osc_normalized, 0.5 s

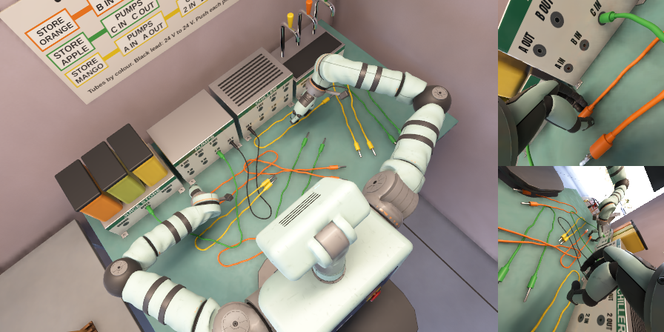R 445 -304 147, 12 1 -99, 1 100 1, 13, tips 15 22 91, 14 57 92, 5 37 62. L 497 116 13, 1 10 -100, -100 3 -1, 20, tips 12 -23 104, 18 -56 105, 3 -56 105. Base. Camera 54 115 1104, 36 -17 -92, -64 -76 -10

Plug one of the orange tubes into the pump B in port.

[0.000, 0.000, 0.000, 0.000, 0.000, 0.000, 0.67, 0.000, 0.000, 0.000, 0.000, 0.000, 0.000, 0.000, 0.000, 0.000, 0.000, 0.000, 0.000, 0.000, 0.000, 0.000, 1.00, 0.015, -0.120, -0.040, -0.007, 0.069, -0.021, 0.006, 0.038, -0.015, 0.000, 0.000, 0.000]
